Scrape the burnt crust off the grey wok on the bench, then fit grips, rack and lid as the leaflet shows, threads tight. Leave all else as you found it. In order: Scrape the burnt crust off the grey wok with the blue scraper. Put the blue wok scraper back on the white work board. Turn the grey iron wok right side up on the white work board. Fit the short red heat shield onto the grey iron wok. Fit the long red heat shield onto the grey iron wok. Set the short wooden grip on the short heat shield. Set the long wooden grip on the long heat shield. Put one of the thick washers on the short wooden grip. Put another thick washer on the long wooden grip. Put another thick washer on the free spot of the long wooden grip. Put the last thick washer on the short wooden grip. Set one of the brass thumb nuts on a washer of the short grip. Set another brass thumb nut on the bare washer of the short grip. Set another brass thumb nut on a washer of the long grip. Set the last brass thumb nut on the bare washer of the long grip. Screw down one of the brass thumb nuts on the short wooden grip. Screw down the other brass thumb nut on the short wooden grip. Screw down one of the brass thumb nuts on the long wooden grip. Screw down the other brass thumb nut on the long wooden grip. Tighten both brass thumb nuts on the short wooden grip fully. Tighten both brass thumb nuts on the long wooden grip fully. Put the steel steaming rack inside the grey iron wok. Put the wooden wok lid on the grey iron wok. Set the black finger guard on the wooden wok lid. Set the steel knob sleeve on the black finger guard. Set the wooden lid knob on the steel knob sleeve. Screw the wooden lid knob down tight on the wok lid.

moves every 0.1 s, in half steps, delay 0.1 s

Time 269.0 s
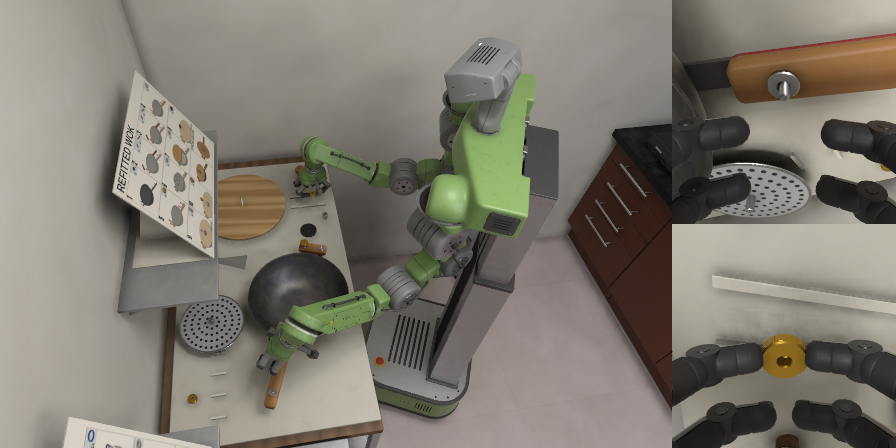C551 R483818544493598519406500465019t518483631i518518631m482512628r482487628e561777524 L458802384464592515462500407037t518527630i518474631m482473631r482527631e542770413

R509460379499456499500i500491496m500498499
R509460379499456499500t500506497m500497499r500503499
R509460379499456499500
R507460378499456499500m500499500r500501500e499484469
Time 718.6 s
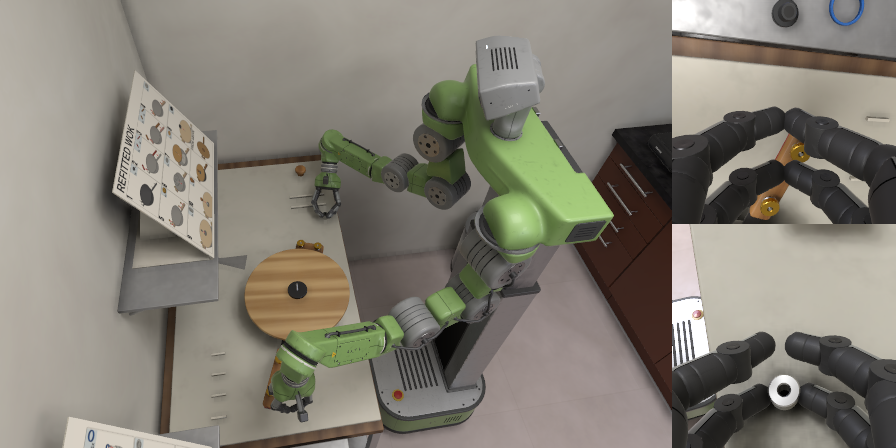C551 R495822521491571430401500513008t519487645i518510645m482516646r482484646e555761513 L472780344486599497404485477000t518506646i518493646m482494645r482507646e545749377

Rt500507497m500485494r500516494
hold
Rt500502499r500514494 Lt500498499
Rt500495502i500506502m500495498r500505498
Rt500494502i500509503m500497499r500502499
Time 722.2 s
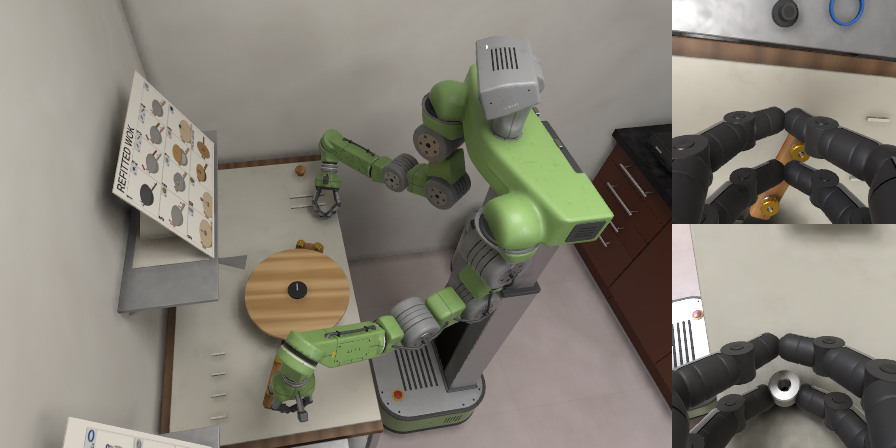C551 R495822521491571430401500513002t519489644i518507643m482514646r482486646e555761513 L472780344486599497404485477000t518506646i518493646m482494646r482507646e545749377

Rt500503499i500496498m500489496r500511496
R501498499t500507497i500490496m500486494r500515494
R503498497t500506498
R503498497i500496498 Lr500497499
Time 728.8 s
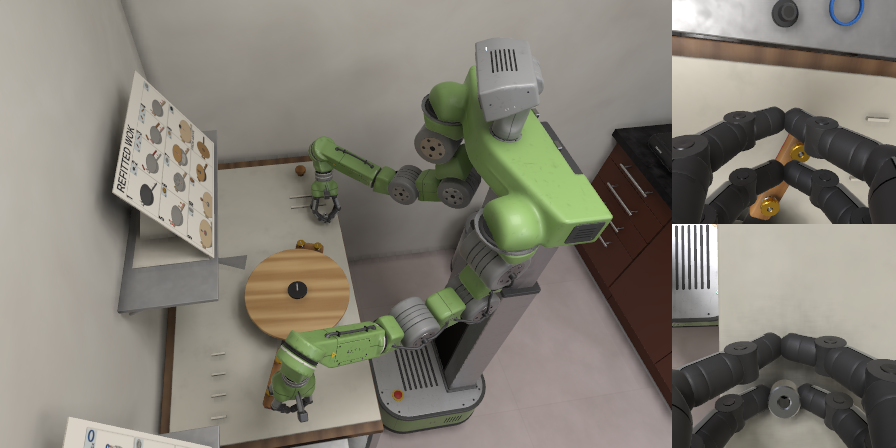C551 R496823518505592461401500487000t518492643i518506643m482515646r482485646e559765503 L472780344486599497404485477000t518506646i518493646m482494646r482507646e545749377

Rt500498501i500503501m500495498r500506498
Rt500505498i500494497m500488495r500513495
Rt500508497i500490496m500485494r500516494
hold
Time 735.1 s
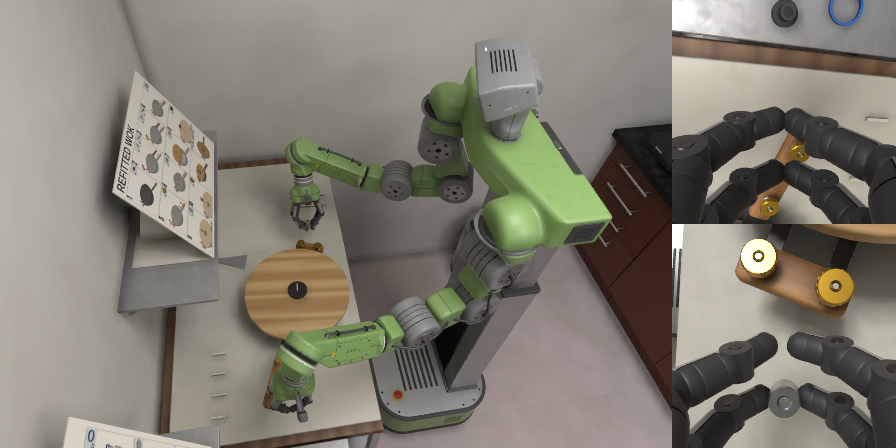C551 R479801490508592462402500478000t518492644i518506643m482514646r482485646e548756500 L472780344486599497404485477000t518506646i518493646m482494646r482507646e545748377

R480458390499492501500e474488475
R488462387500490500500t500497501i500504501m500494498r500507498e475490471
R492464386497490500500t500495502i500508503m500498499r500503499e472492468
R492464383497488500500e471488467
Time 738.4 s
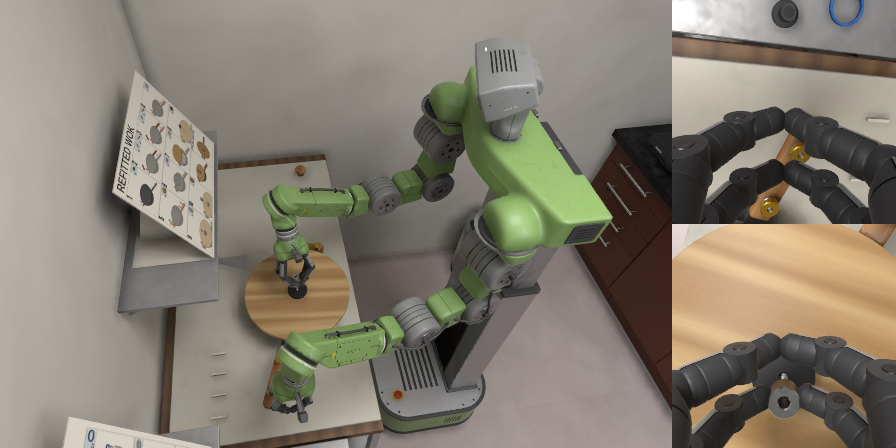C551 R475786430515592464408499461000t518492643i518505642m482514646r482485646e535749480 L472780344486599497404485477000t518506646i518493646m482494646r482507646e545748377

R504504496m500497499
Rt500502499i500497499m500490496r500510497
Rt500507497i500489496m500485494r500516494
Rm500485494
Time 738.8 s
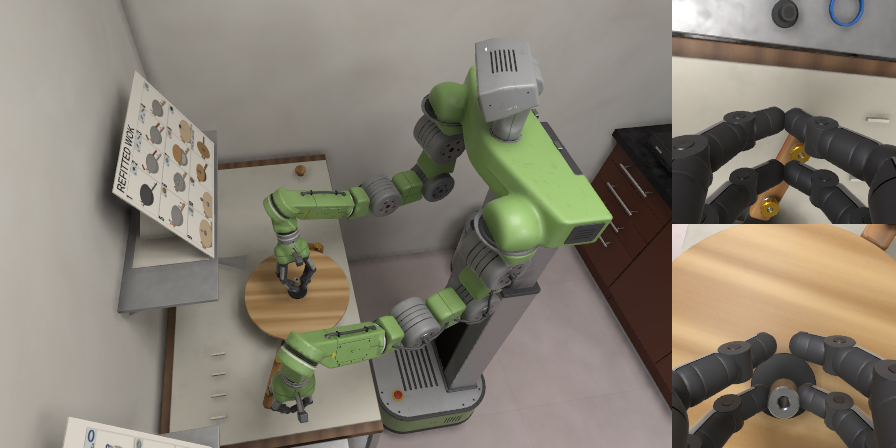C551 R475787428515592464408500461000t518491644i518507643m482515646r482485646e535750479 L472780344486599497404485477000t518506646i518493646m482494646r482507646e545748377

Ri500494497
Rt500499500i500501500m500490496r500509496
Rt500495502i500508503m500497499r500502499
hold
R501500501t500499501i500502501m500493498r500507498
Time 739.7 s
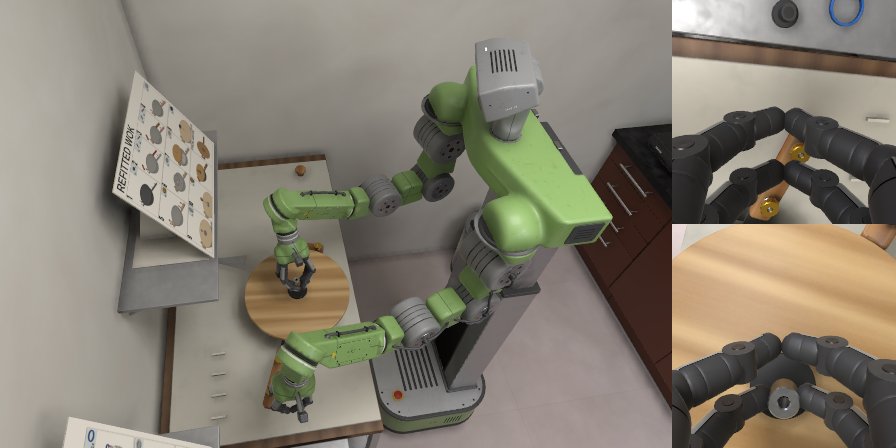C551 R475787428515592464408499461000t518492643i518505642m482514646r482485646e535751480 L472781344486599497404485477000t518506646i518493646m482494646r482507646e545748377

R501508501t500495502i500507503m500497499r500503499 Lr500497498
R501510501i500508503
R501514501i500506502
R503518503t500503499i500496498m500490496r500510496 Lr500497499
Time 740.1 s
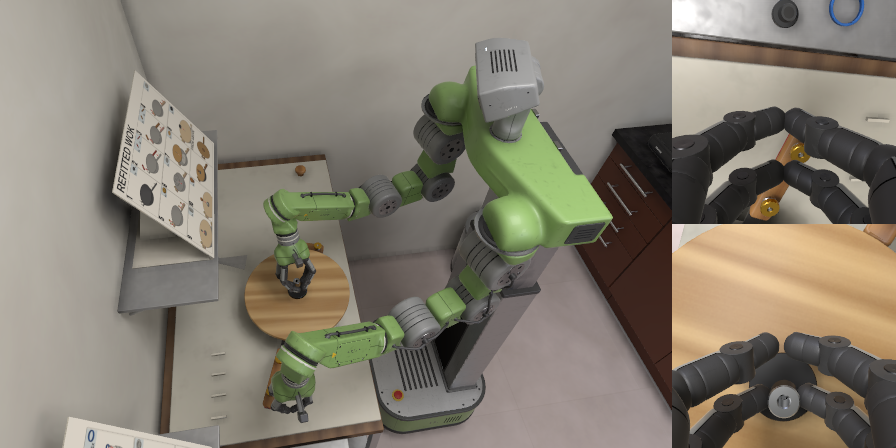C551 R475789428515592464408499461007t518488645i518511645m482515646r482484646e535752480 L472780344486599497404485477000t518506646i518493646m482494645r482507645e545748377

R503520503t500507497i500489496m500485494r500515494 Lm500503499
R501520501i500490496m500485494r500515494
R501518501i500495498
R501516501t500499501i500502501m500492497r500509497
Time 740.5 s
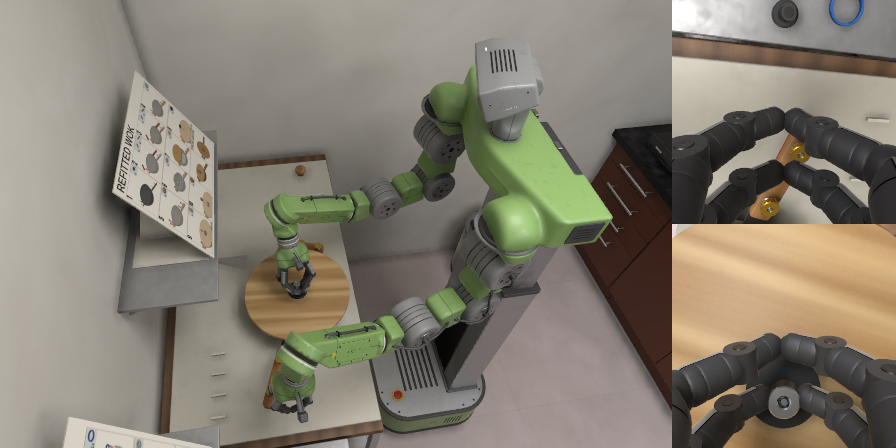C551 R475793429515592464408500461000t518492643i518505642m482514646r482485645e535754480 L472780344486599497404485477000t518506646i518493646m482494646r482507646e545748377

R504512501t500495503i500508503m500498500r500503500
Rt500495502m500497499
Rt500499500i500501501m500493498r500507498
R501498501t500506497i500492496m500487494r500513494 Lm500504499
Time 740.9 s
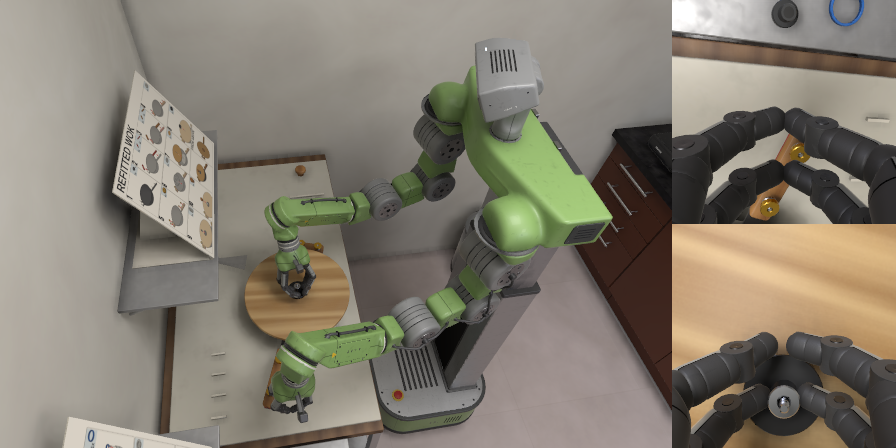C551 R475796429515592464408500461006t518488645i518511645m482515646r482484646e536755480 L472780344486599497404485477000t518506646i518493646m482494646r482507646e545748377

Rt500507496i500490495m500485493r500515493
Rt500505498m500485494r500515494
Ri500496498
Rt500498501i500501501m500491497r500509497
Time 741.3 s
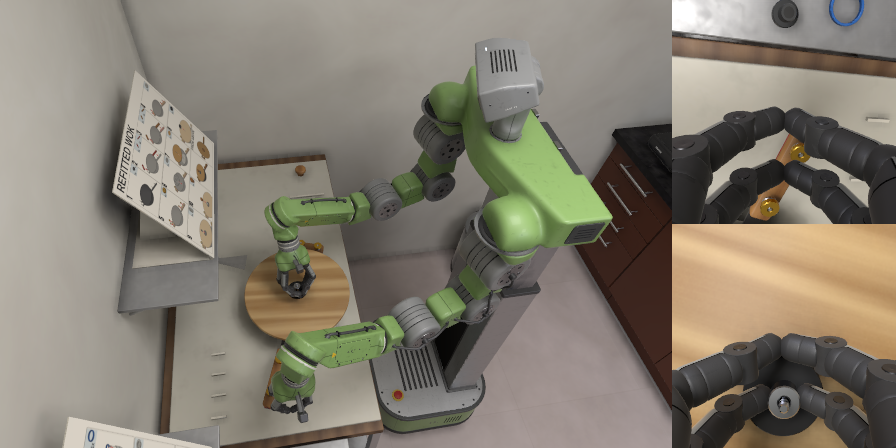C551 R475796428515592464408500461000t518493643i518505642m482514646r482485645e536755480 L472780344486599497404485477000t518506646i518493646m482494646r482507646e545748377

Rt500491502i500509503m500500499r500501499
Rt500487503i500515504m500506501r500494501
Rt500489503i500514504m500507501r500494501
Rm500506501r500494501
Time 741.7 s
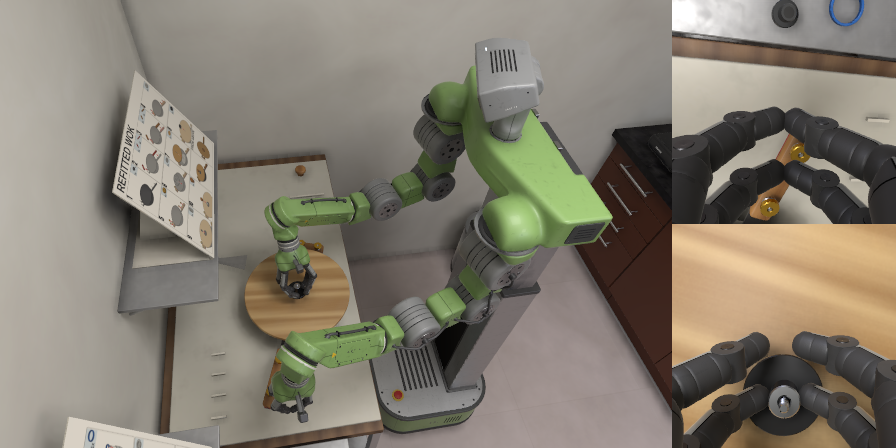C551 R475796428515592464408499461018t518482646i518516645m482518646r482482646e536755480 L472780344486599497404485477000t518506646i518493646m482494646r482507646e545748377

Rm500503500r500497500
R501496501i500501500r500499500
R501494501
R503484503
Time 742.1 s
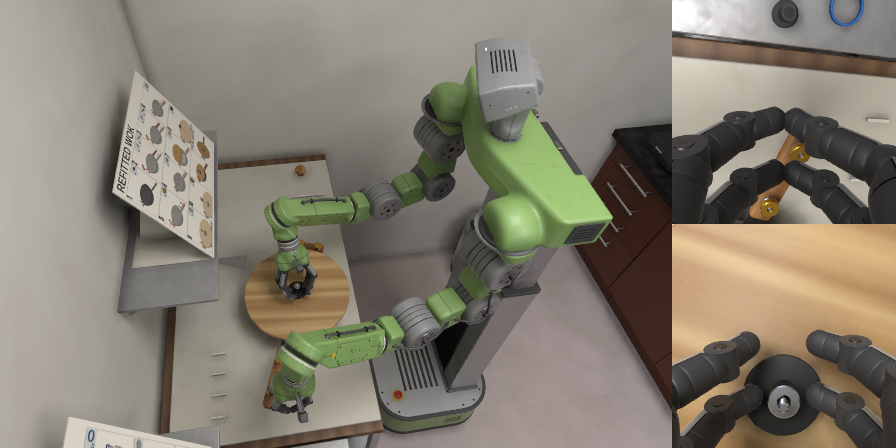C551 R475795428515592464408499461027t518479647i518521647m482522646r482478646e536755480 L472780344486599497404485477000t518506646i518493646m482494646r482507646e545748377

R503474503
R501462501
R501458501
R501462501
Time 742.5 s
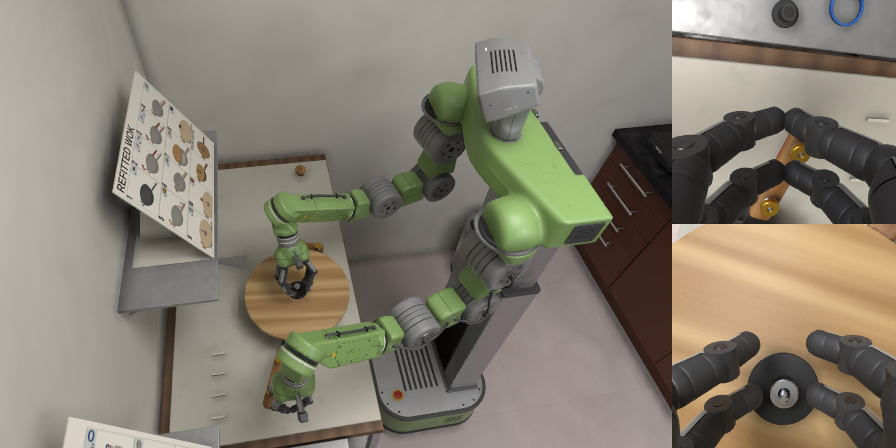C551 R475789428514592464408499461027t518479647i518521647m482522646r482478646e535751480 L472780344486599497404485477000t518506646i518493646m482494646r482507646e545748377

R503476503
R503486503
hold
R501498501
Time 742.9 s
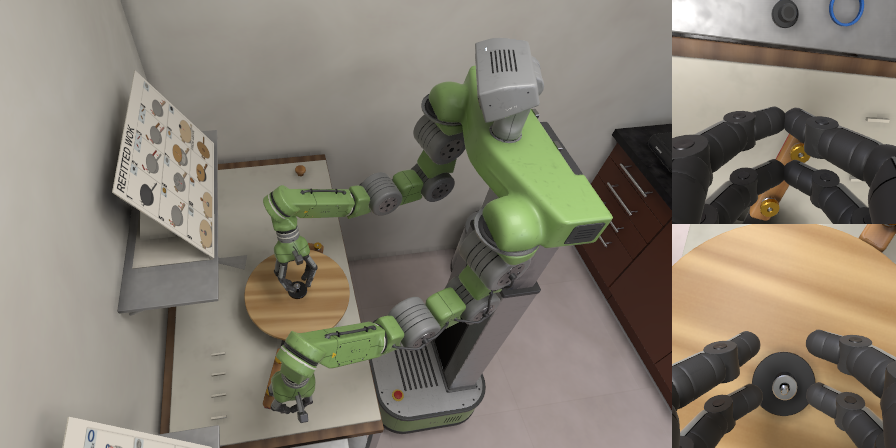C551 R475785429515592464408499461027t518479647i518521647m482522646r482478646e535749480 L472780344486599497404485477000t518506646i518493646m482494646r482507646e545748377

hold
Ri500501500
Rt500492502i500508502m500507502r500493502
Rt500476505i500524505m500524505r500476505
Rt500461502i500541502m500541502r500459502
Rt500459497i500542497m500542497r500458497
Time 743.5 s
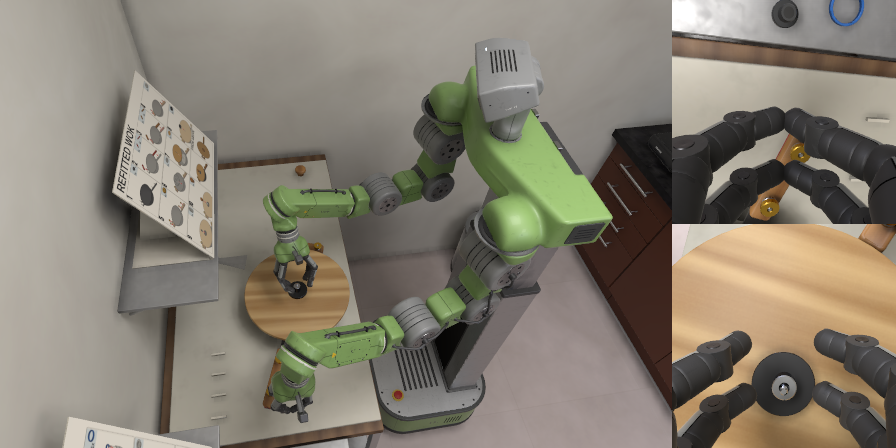C551 R475785428515592464408499461060t518462651i518537651m482537651r482462651e535749479 L472780344486599497404485477000t518506646i518493646m482494646r482507646e545748377

Rt500473495i500529495m500529495r500471495
Rt500486496
hold
hold
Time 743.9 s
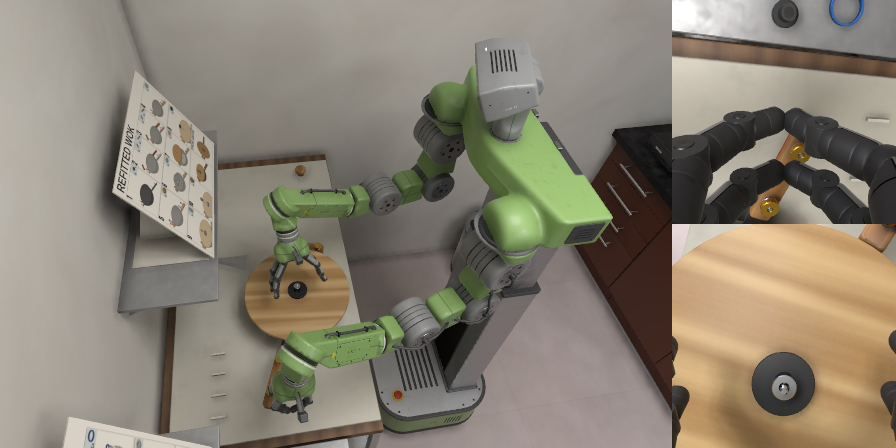C551 R475785429515592464408499461126t518427647i518573647m482573647r482427647e535749479 L472780344486599497404485477000t518506646i518493646m482494646r482507646e545748377

hold
R499500513501502499500t500506500i500498500m500497500r500503500
R494504527503506497500t500514500i500492500m500491500r500509500
R486510550507512496500i500489500m500488500r500512500 Lr500496499
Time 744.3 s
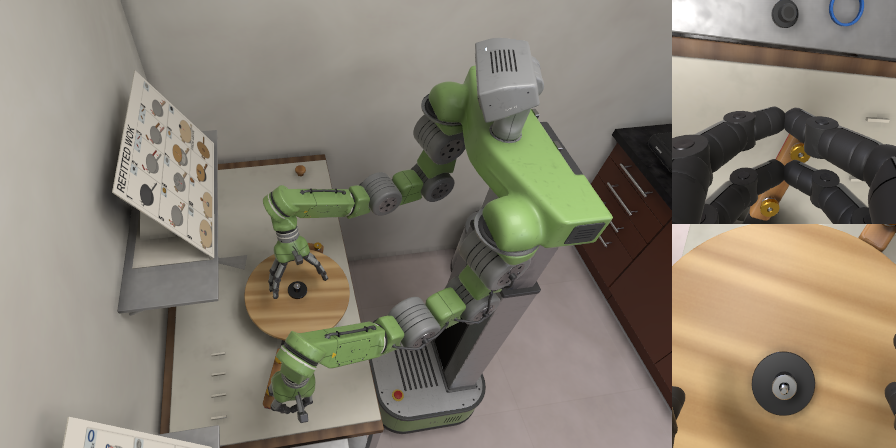C551 R475786429515592464408500462126t518427646i518573647m482573647r482427647e535749480 L472780344486599497404485477000t518506646i518493646m482494646r482507646e545748377

R480516574511518494500t500509500i500489500m500489500r500511500e492500520
R478520597514524491500t500506500i500490499m500489499r500511499e490502526
R478524611515528490500i500489500m500489500r500511500
R481526619517530491500t500504500i500489500m500488500r500512500
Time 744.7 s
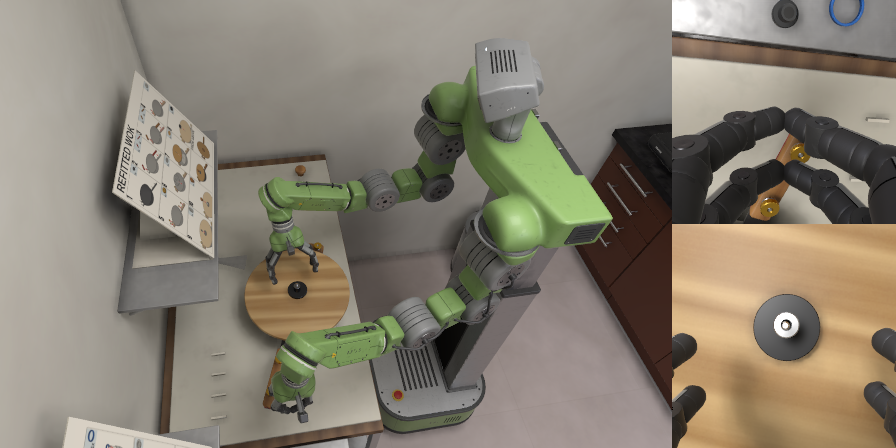C551 R471789443515594468404506473101t518442647i518559647m482558647r482442647e534748484 L472781344486599497404485477000t518506646i518493646m482494646r482507646e545748377

R485526621518528492500t500506500i500488499m500487497r500512497
R493526622518528492500t500508500i500489495m500488493r500512493
R497524620517528494500t500508500i500488490m500487487r500513487
R501526622517530494500t500508498i500489486m500495493r500505493e500514533 Le497498500
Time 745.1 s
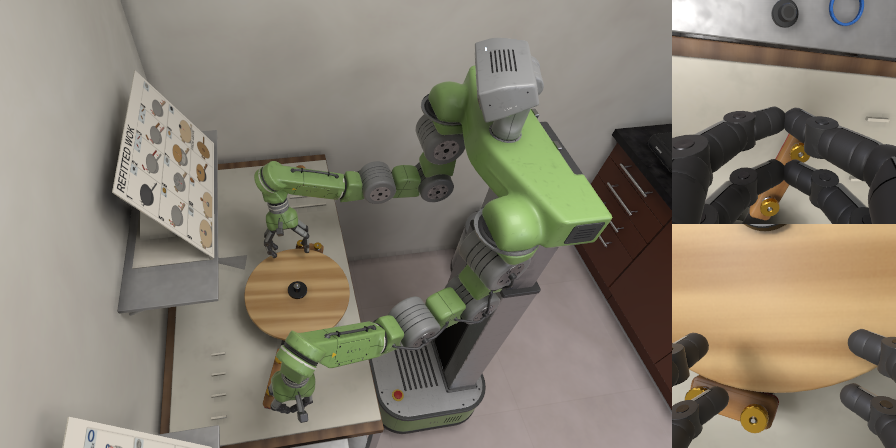C551 R467794467515596476401514494079t518449647i518544645m482541643r482458643e533748491 L472780344486599497404485477000t518506646i518493646m482494646r482507646e545748377

R502524620518530495500t500509494i500496493m500496493r500504493
R507526621518530495500t500509491i500497495m500498496r500503496
R511524620518528495500t500508490m500498496
R517526620518528495500t500504494r500501498
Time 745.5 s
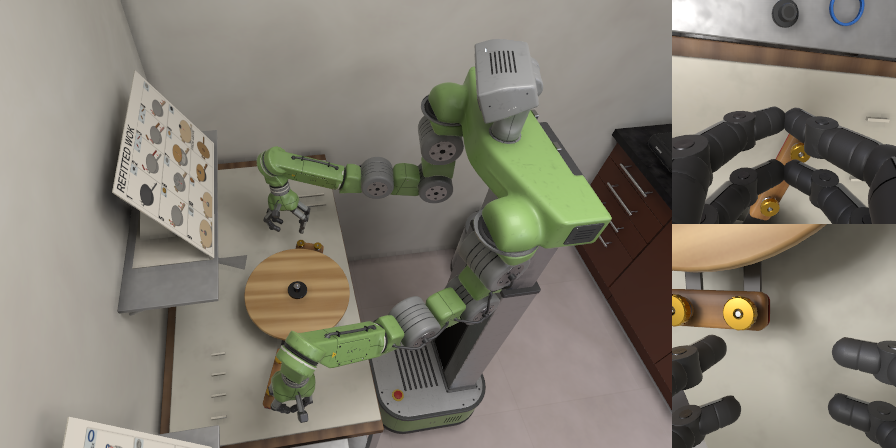C551 R467800492515598484403517517057t518461641i518534634m482533633r482467633e534750497 L472780344486599497404485477000t518506646i518493646m482494646r482507646e545748377

R519524620517530497500t500503495i500500499e505504530
R521524618518530498500t500502498i500499500m500499500e507502531
R522524620518530498500t500502502i500495498m500495499r500504499e504508531
R522524620518528498500t500499501i500500499m500500501r500499500
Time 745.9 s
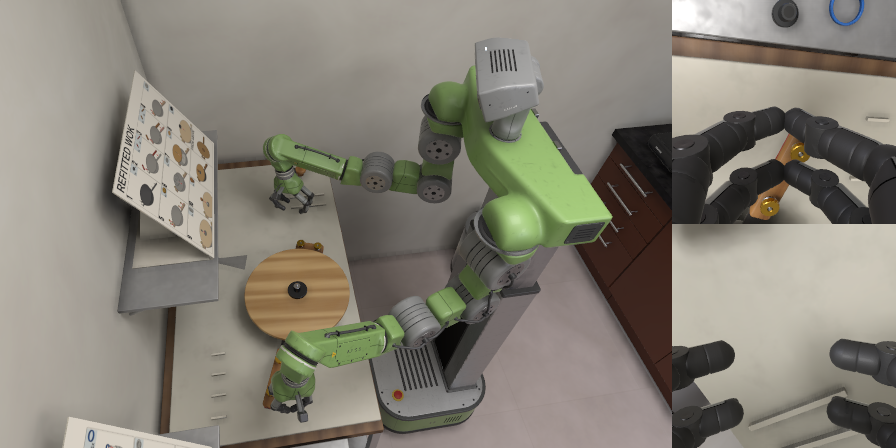C551 R470805517515599492410517539050t518467633i518532632m482532631r482468631e535751504 L472780344486599497404485477000t518506646i518493646m482494646r482507646e545748377

R519522620517528499500t500500498m500501500r500499500
R517518620518528501500
R515520621518528501500t500501498
R511520620517526502500t500501499m500501500
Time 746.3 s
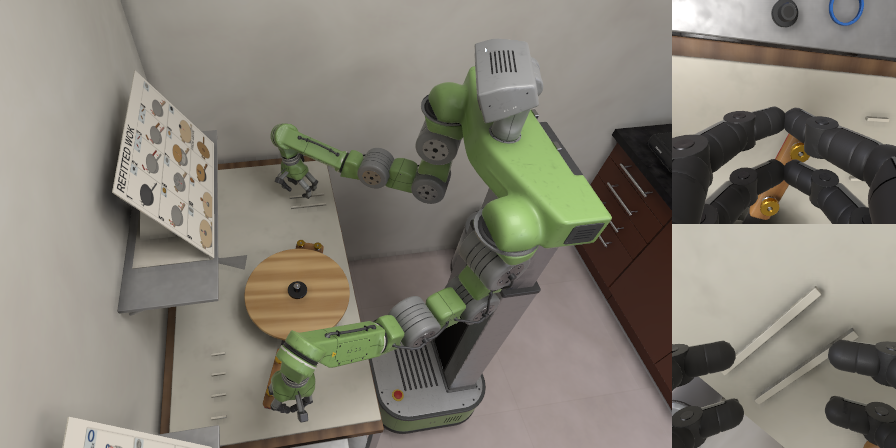C551 R474810545516599501421512561049t518467632i518532631m482532631r482468631e534755514 L472780344486599497404485477000t518506646i518493646m482494646r482507646e545748377

R507520619517526502500
R502522615517524502500
R498522605514520502500
R497520582511514502500
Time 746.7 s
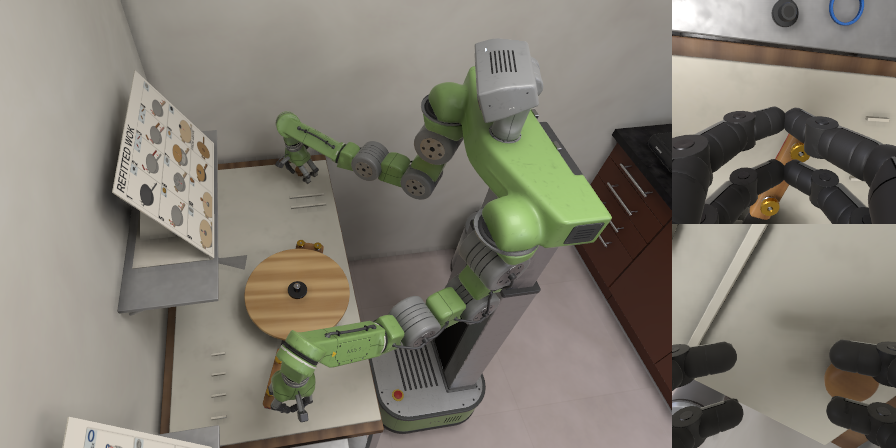C551 R475815569516598508434505575048t518468632i518532631m482532631r482468631e529755524 L472780344486599497404485477000t518506646i518493646m482494646r482507646e545748377

R498514558509510503500
R498508528506506503500
R499502510
R500500500 Lr500497498
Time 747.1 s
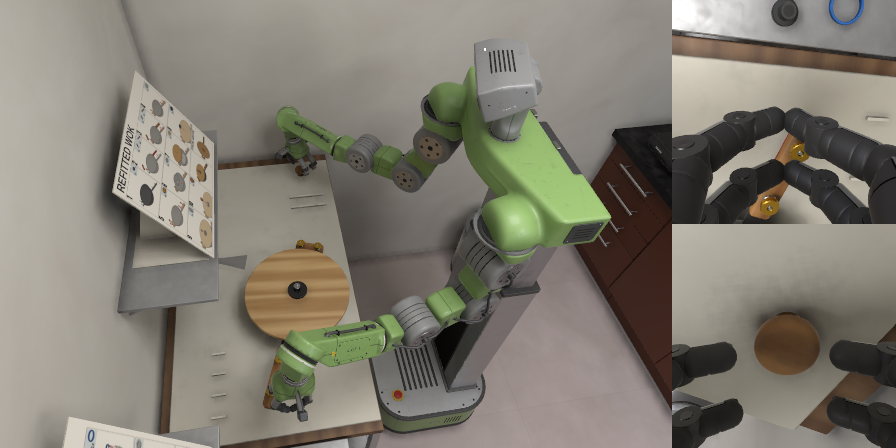C551 R474818580516598511439501579048t518468632i518532631m482532631r482468631e527755528 L472780345486599497404485477000t518506646i518493646m482494646r482507646e545748377

hold
hold
hold
Re501510499
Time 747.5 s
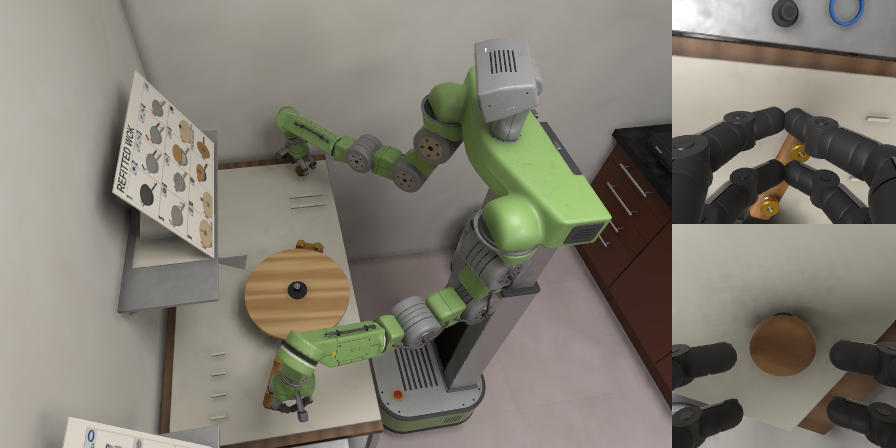C551 R474819580516598511439501579048t518468632i518532631m482532631r482468631e527755528 L472780344486599497404485477000t518506646i518493646m482494646r482507646e545748377

hold
R506500500e501492499
R509502503501500501500e503492500
R511508505e506502500
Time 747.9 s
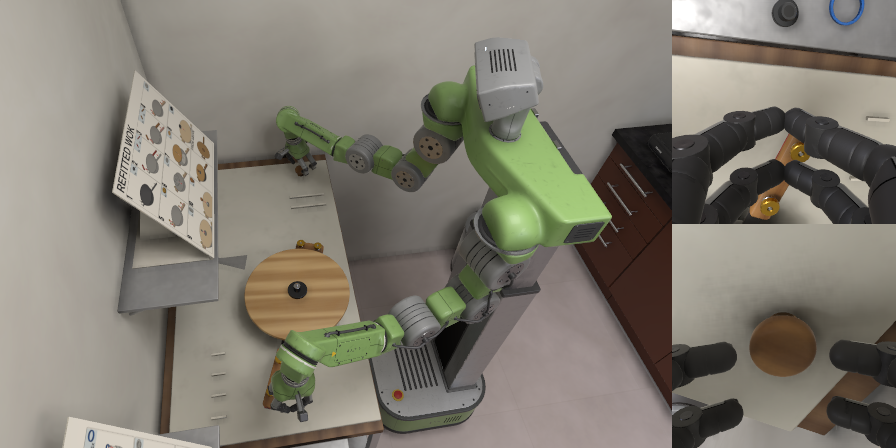C551 R474819580516598512439500579048t518468632i518532631m482532631r482468631e527754528 L472780344486599497404485477000t518506646i518493646m482494646r482507646e545747377

R513514504
R510516504
R504518501
R503518500
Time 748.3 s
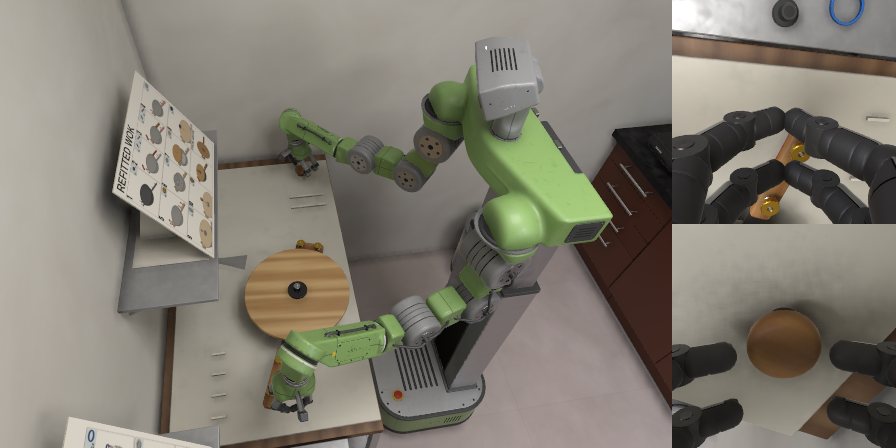C551 R476822581515598512439500579048t518468632i518532631m482532631r482468631e528756528 L472780344486599497404485477000t518506646i518493646m482494646r482507646e545748377

R501516499
R503518500
R501516499
R501514499
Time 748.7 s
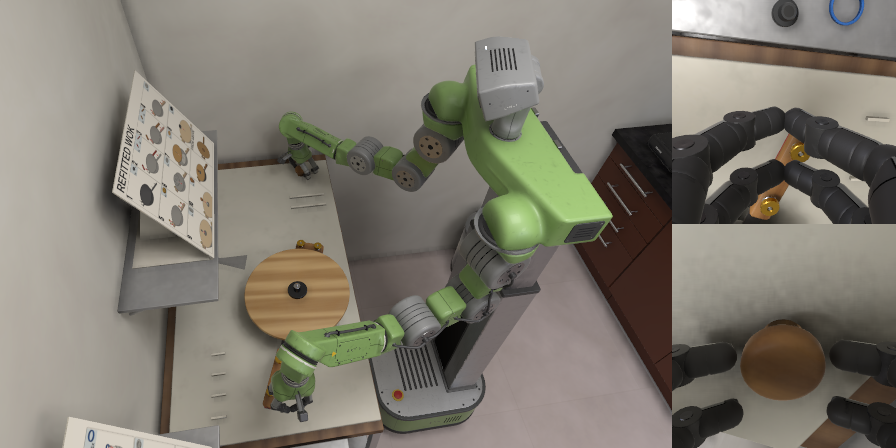C551 R476826581515598512439500579048t518468632i518532631m482532631r482468631e528757528 L472780344486599497404485477000t518506646i518493646m482494646r482507646e545748377

R501510499
Lr500496499
R504502498
Rt500502499i500497500m500497500r500503500
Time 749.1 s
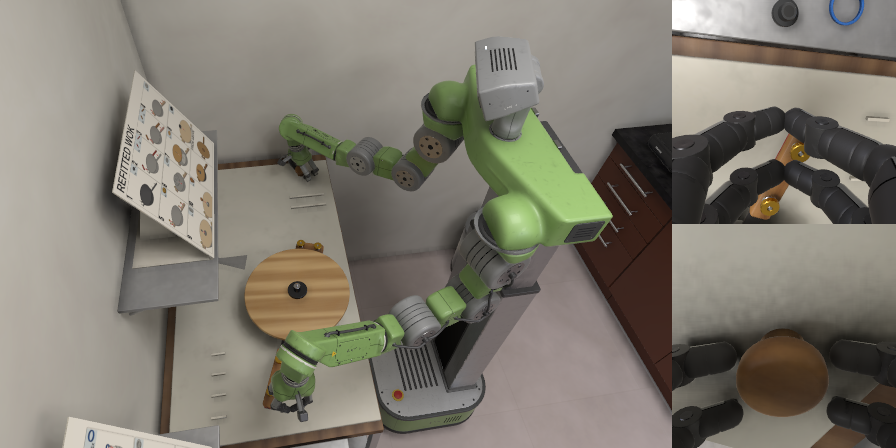C551 R476828581515598512439500579048t518468631i518532631m482532631r482468631e528758528 L472780344486599497404485477000t518506646i518493646m482494646r482507646e545748377

Rt500508500i500492500m500492500r500508500
Rt500511500i500488500m500489500r500511500
Rt500511500i500488500m500488500r500512500
R501498499t500510500i500489500m500488500r500512500
Ri500495500m500494500r500506500
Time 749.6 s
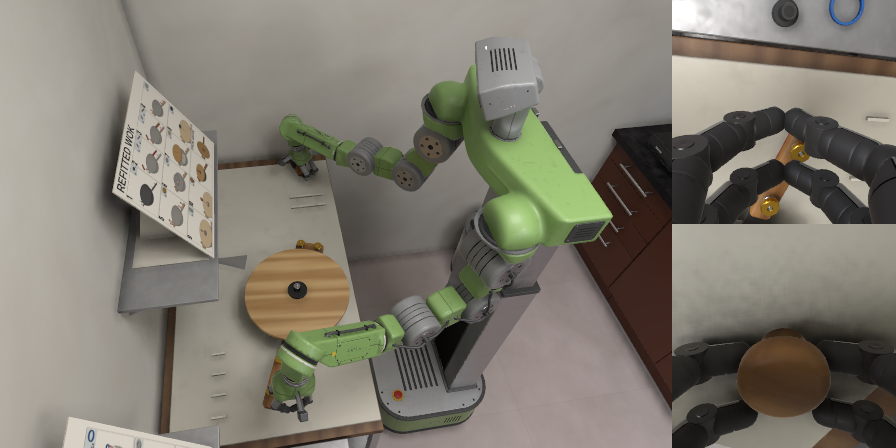C551 R476828581515598512439500579027t518479631i518521631m482522631r482478631e528758528 L472780344486599497404485477000t518506646i518493646m482494646r482507646e545748377

Rt500494499i500499499m500499499r500501499
Rt500496497i500495496m500497497r500502497
Rt500500497i500491495m500493496r500506496
Rt500507497i500487495m500488495r500511495
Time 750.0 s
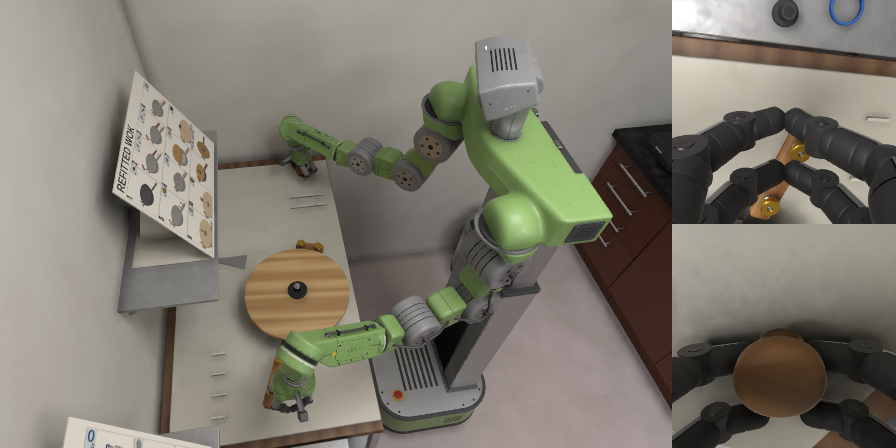C551 R476828581515598512439500579022t518478630i518516629m482515629r482485629e528758528 L472780344486599497404485477000t518506646i518493646m482494646r482507646e545748377

Ri500490497r500509497
Rt500508498i500490497r500507498
Ri500489496
Rt500508497i500489495
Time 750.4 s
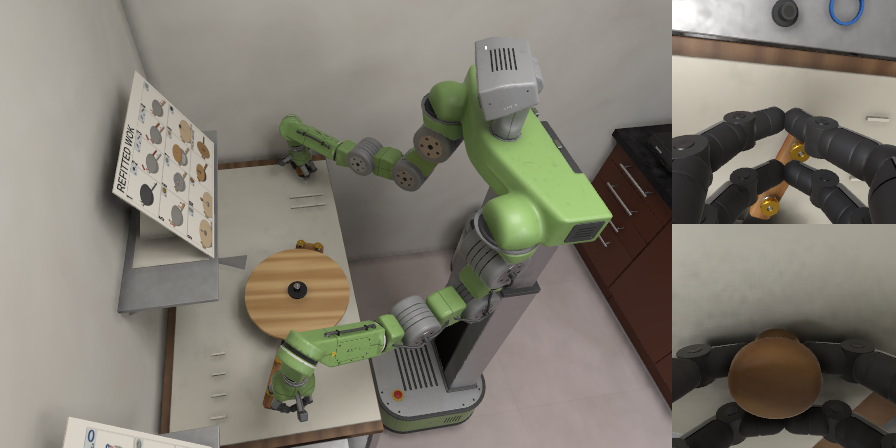C551 R476828581515598512439500579019t518479630i518515630m482506626r482493626e528758528 L472780344486599497404485477000t518506646i518493646m482494646r482507646e545748377

Rt500507497m500498500r500502500
Rt500506497i500491495m500499500r500501500
Rt500505498i500492497m500500501r500499501
Rt500504498i500494497m500502501r500498501
Rt500503499i500495498
Rm500503501r500498501
R503500497t500503499i500495498r500498501
hold
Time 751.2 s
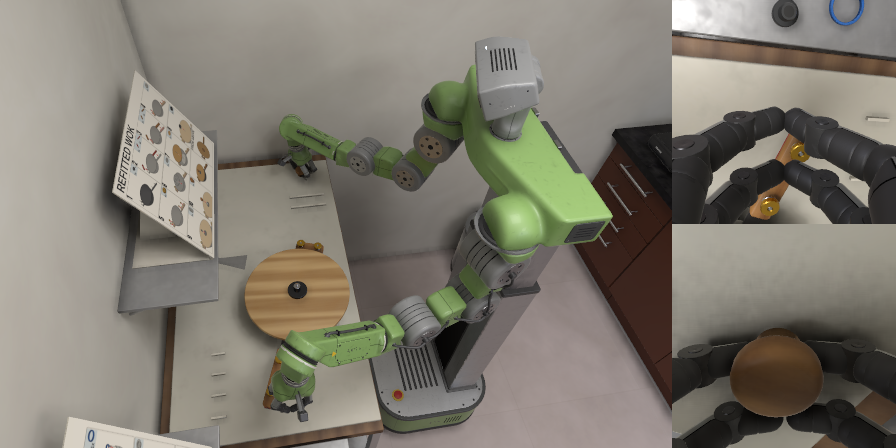C551 R476828581515598512439500579020t518479631i518515631m482509628r482491628e528758528 L472780344486599497404485477000t518506646i518493646m482494646r482507646e545748377

hold
Rt500504498i500493497m500499500r500501500
Rt500505498m500498499r500502499
R501498499i500492496m500497499r500503499
R501496499
R501490493500498500500
R499482483500496500500r500499500
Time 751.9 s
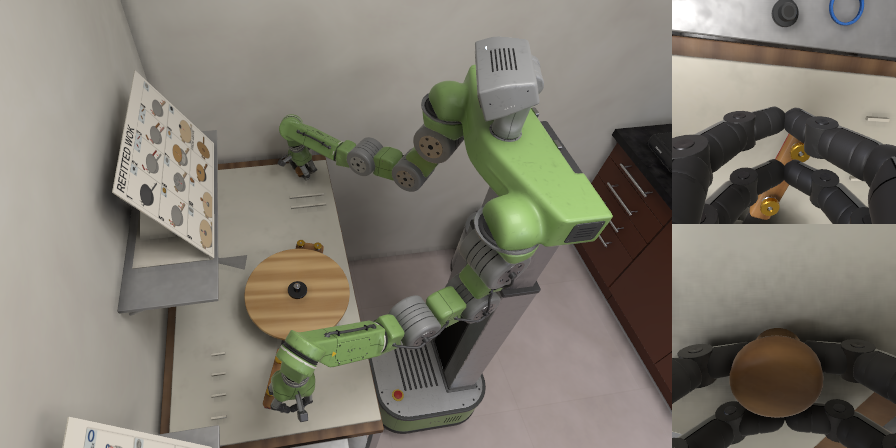C551 R476828581515598512439500579019t518479631i518515631m482508628r482493628e528758528 L472780344486599497404485477000t518506646i518493646m482494646r482507646e545748377

R496474463501490501500t500504498i500493497m500501500
R494470437500482500500i500494497
R491466410499472501500t500504499m500502501r500499501
R492466388497466500500 Lr500497498
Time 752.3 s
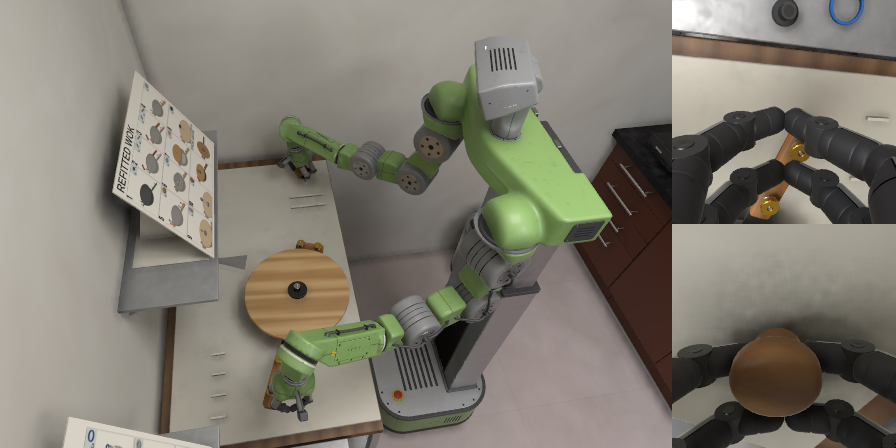C551 R475824574514598513433499575020t518479631i518515631m482508628r482492628e530759523 L472780345486599497404485477000t518506646i518493646m482494646r482507646e545748377

R493468376497462500500
R493468373497460500500t500504498
R492468374496460502500i500495498r500499500
R492468374494460500500t500503498
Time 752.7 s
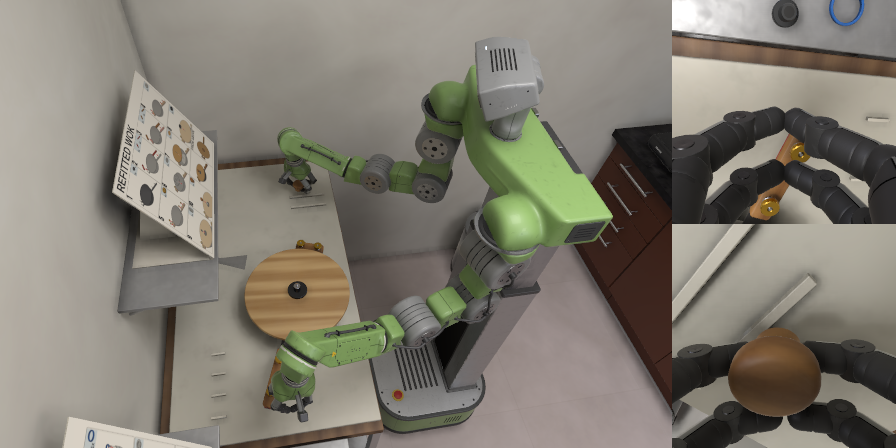C551 R473817550509598516417499555020t518479631i518515630m482509629r482491629e538761510 L472780344486599497404485477000t518506646i518493646m482494646r482507646e545748377

R492470374494460500500
R490470373497460500500t500504498i500494497
R490470373497460500500m500499500r500501500
R492468372497460500500t500505498i500493497m500499499r500502499
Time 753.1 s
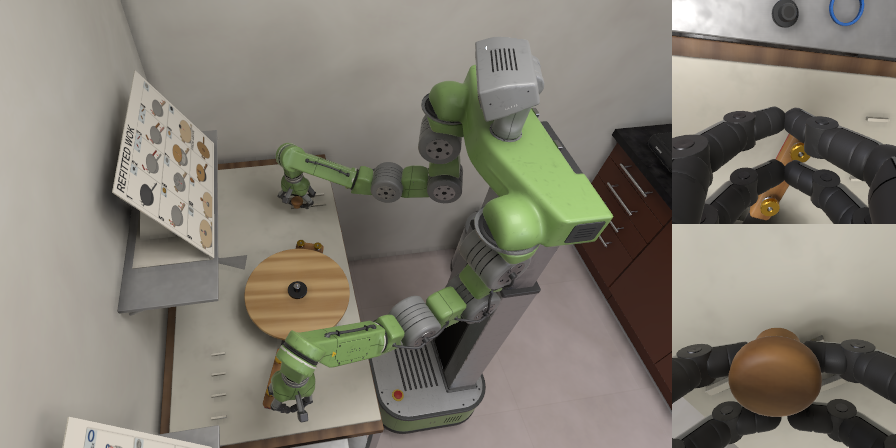C551 R471811525504599516405499530020t518479631i518515631m482509629r482490629e544760500 L472780344486599497404485477000t518506646i518493646m482494646r482507645e545748377

R493468373497460500500
R493468373499460499500
R492470372500460500500
R490470373500462500500t500504498
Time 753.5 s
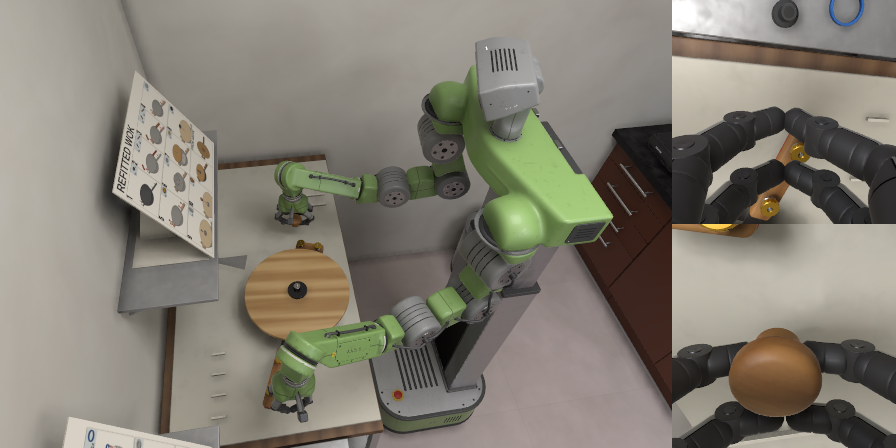C551 R470805499500599516400499502020t518479631i518515631m482508628r482492628e546757493 L472780344486599497404485477000t518506646i518493646m482494646r482507645e545748377

R492468374501462501500i500494497r500499500
R492468374501460501500
R492468374500460500500
R493468376501460499500 Lr500496499
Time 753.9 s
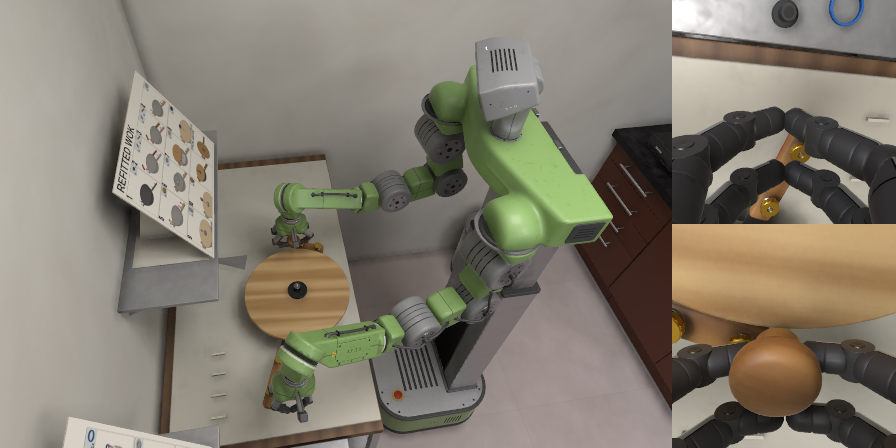C551 R467798470494598517404499471020t518479631i518515631m482508628r482491628e542752483 L472780344486599497404485477000t518506646i518493646m482494646r482507645e545748377

R493470379503462500500
R493472384501464501500
R494476401499468501500
R496484425499476501500
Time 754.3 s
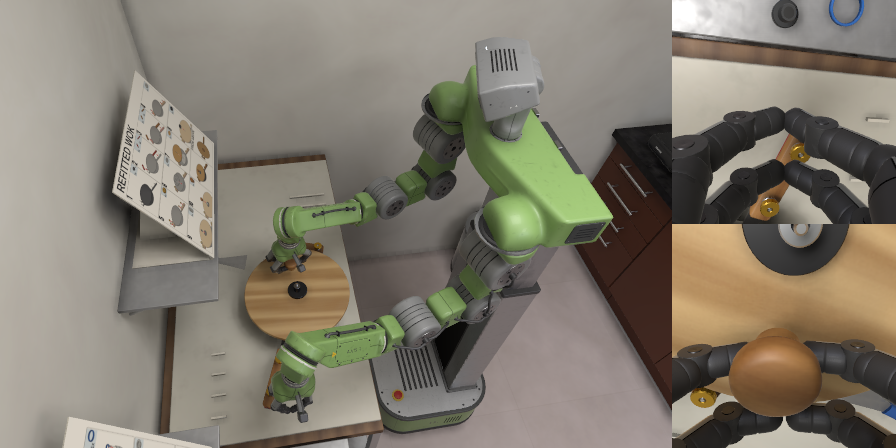C551 R466793448490598518414500449020t518479631i518515631m482508628r482491628e538748475 L472781344486599497404485477000t518506646i518493646m482494646r482507646e545748377

R499492455500484500500
R499496480
R501500496
hold
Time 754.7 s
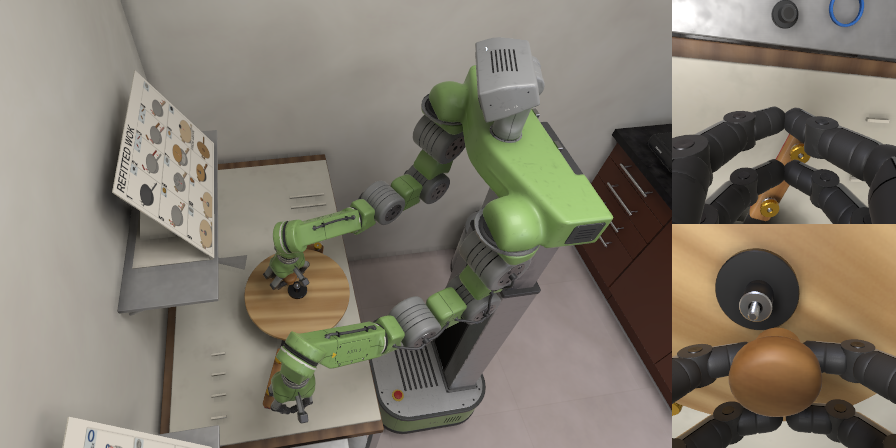C551 R465791436488598517421501439020t518479631i518515631m482508628r482491628e535746469 L472781344486599497404485477000t518506646i518493646m482494646r482507646e545748377

R503500503499500501500
hold
hold
R509498503
